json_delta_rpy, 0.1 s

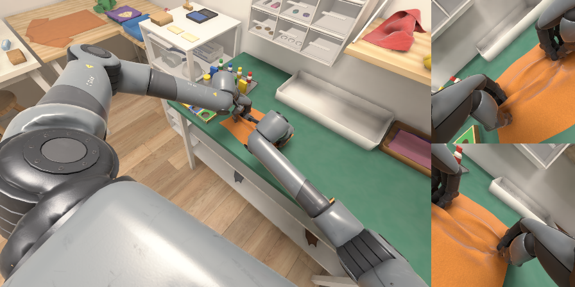R 584 58 16, 2 0 -100, 96 -28 2, 0, tips 16 50 119, 24 54 124, 6 56 124, -13 50 121. L 618 228 17, -9 2 -100, -94 32 9, 23, tips 17 -26 123, 25 -65 124, 6 -67 124, -14 -67 121. Base. Camera 108 37 610, 48 29 -83, 52 -85 0

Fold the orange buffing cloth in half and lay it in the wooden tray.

{"left": {"position": {"x": 1.3, "y": -0.5, "z": 0.1}, "grip": 0.25, "thumb": {"thumb_x": 0.0, "thumb_y": -1.3, "thumb_z": 0.2}, "index": {"index_x": -0.3, "index_y": 1.2, "index_z": -0.3}, "middle": {"middle_x": 0.0, "middle_y": 1.8, "middle_z": 0.1}}}
